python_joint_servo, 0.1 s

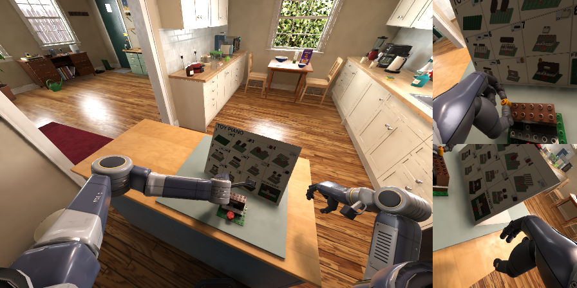R joints 91 28 -51 109 52 -96 -36, 380 -395 1014, 0 1 -100, 95 30 0, 40, tips 15 19 124, 24 74 125, 6 75 125, -10 40 66, -22 39 60. L joints 10 74 -106 94 32 -73 109, 470 -58 962, 2 -19 -98, -99 -10 0, 3, tips 18 -33 106, 19 -59 109, 7 -45 63, -10 -43 56, -22 -42 51. Torso joints 686. Base. Camera 117 -3 1555, 75 -1 -66, -1 -100 0
right.servo_j([1.596, 0.490, -0.891, 1.909, 0.912, -1.681, -0.624])
right.gripper.move(0.040)
right.move_thumb(0.015, 0.019, 0.124)
right.move_index(0.024, 0.074, 0.125)
right.move_middle(0.006, 0.075, 0.125)
right.move_ring(-0.010, 0.040, 0.066)
right.move_little(-0.022, 0.039, 0.060)
left.servo_j([0.175, 1.287, -1.844, 1.649, 0.558, -1.279, 1.907])
left.gripper.move(0.003)
left.move_thumb(0.018, -0.033, 0.106)
left.move_index(0.019, -0.059, 0.109)
left.move_middle(0.007, -0.045, 0.063)
left.move_ring(-0.010, -0.043, 0.056)
left.move_little(-0.022, -0.042, 0.051)
torso.move(0.686)
base.move(0.000, 0.000, 0.000)

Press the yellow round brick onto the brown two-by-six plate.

right.move_index(0.023, 0.075, 0.125)
right.move_little(-0.021, 0.039, 0.060)
left.servo_j([0.183, 1.278, -1.849, 1.643, 0.548, -1.265, 1.907])
left.gripper.move(0.000)
left.move_thumb(0.019, -0.046, 0.100)
left.move_index(0.021, -0.045, 0.100)
left.move_ring(-0.010, -0.044, 0.056)
left.move_little(-0.021, -0.042, 0.051)
